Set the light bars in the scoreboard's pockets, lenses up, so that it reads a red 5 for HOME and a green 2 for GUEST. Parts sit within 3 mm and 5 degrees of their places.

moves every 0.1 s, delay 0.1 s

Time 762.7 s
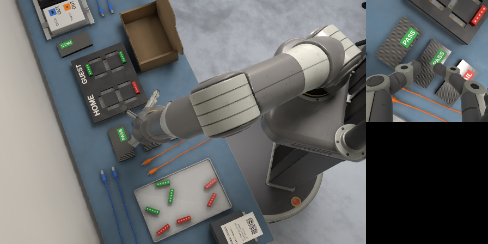C573 R465815337471593523550494587020t500477676i530624657m500521678r470622660e518658306

R508501462499482499500
R508500462499482499500
R509500462499482499500
R509501462499482499500r500503497
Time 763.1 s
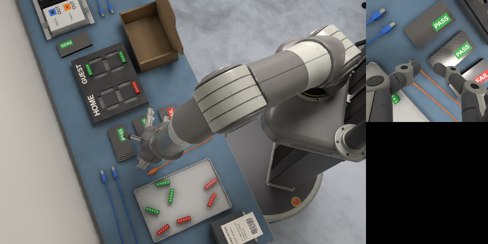C573 R468815319467593514524494597020t500477676i530624657m500521678r470621661e520656306

R508501462499482499500
R507500461499482499500
R508500461499482499500r500503497
R508500460500482499500
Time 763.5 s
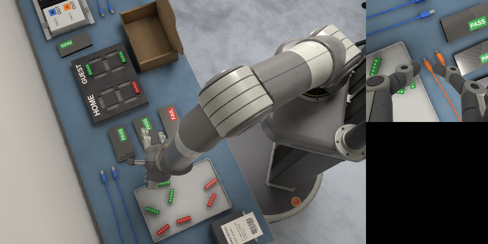C573 R472816304466594505499495600020t500477676i530624657m500521678r470619662e522655304

R508500459500482499500r500503497
R509501458500482499500r500506494e505502493
R509502456500482499500e504504492
R509503454500482499500e507506487
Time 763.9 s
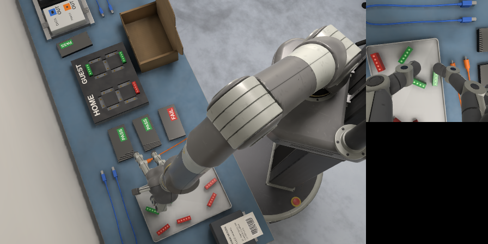C573 R476816286467594496471494596020t500477676i530624657m500521678r470618663e525656300

R510505452500483499500e509509483
R510510456500485499500e507513483
R507513463500487499500e502516486
R505517476499490499500e494517492
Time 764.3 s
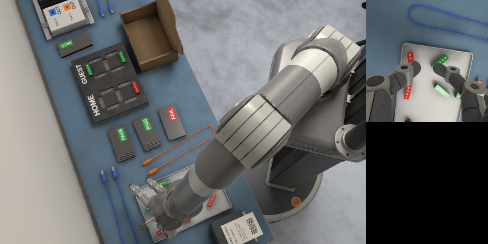C573 R480820263471595488446494584020t500477676i530624657m500521678r470619662e530662290

R502518487499494500500e488516498
R501513494
hold
hold
